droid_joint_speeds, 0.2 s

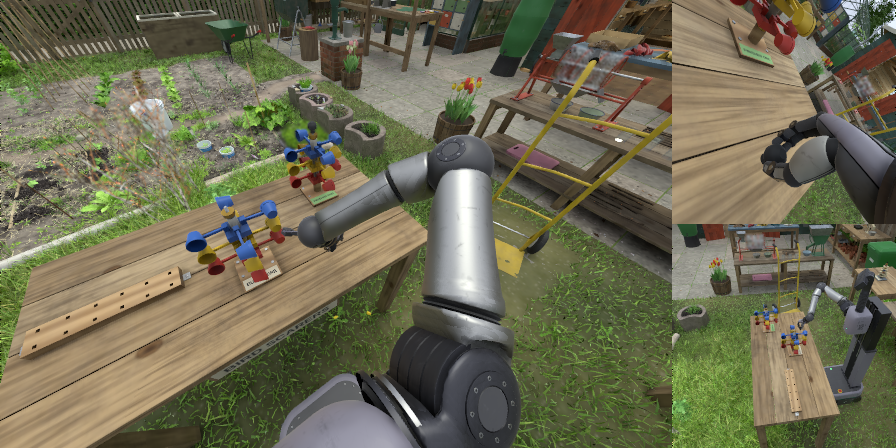R joints 124 47 32 121 -116 -76 136, 450 -244 86, 0 1 -100, 48 -88 -1, 21, tips 13 22 104, 20 54 106, 5 56 105, -8 36 47. Torso joints 757. Base. Head -33 50. Camera 116 -44 645, 54 -35 -77, -54 -84 0

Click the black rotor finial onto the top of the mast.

[0.42, -0.23, 0.32, 0.06, 0.53, -0.21, -0.39, 0.92, 0.000, 0.000, 0.000, 0.000, 0.000, 0.000, 0.000, 0.000, 0.000, 0.000, 0.000, 0.000, 0.000, 0.000, 0.000, 0.00, 0.00, 0.00]
